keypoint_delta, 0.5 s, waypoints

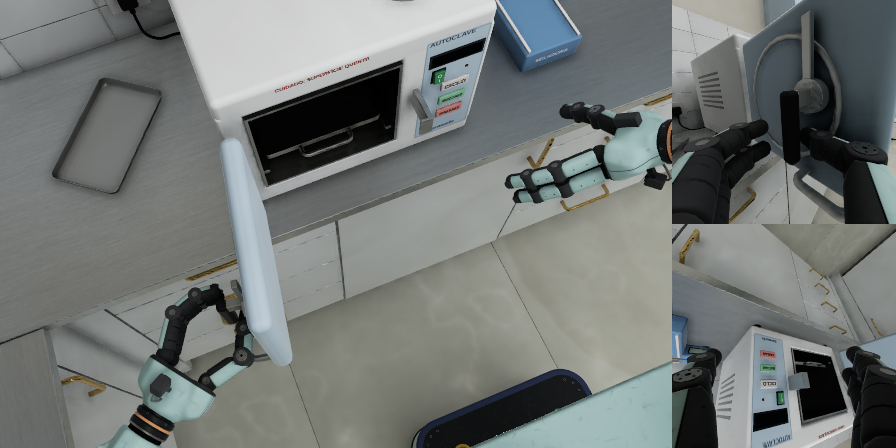R 293 862 479, -66 67 34, -56 -14 -82, 152, tips 0 -92 176, 15 90 178, -15 90 178. L -204 915 244, 50 0 86, 86 0 -50, 37, tips 0 31 177, 15 -29 178, -15 -29 178. Camera 1054, -4 92 38, 100 4 0

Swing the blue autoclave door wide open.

R500500500i500500500m500500500 L485496445512499497470499514t500511500i500489500m500489500
